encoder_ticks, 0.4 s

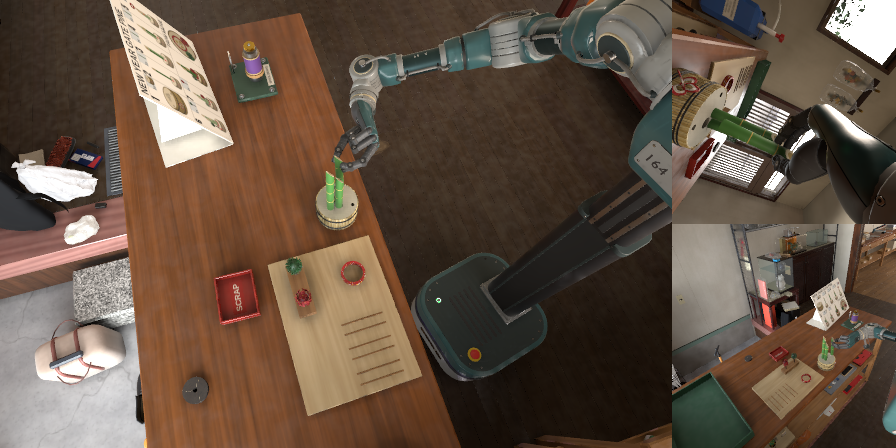R joints -23 42 22 74 -44 79 -7, 394 -405 182, 94 27 -19, -26 96 8, 13, tips 15 34 123, 24 61 125, 6 62 125, -10 43 56, -22 42 50. Torso joints 874. Base. Camera 655 35 968, -21 -36 -91, -88 48 1
1790,2529,2295,2893,1547,2952,1970,13,15,34,123,24,61,125,6,62,125,-10,43,56,-22,42,50,874,0,0,2048

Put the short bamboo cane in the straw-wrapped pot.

1841,2510,2269,2847,1537,2960,1921,0,16,46,119,23,55,123,6,56,122,-11,43,55,-22,42,50,874,0,0,2048
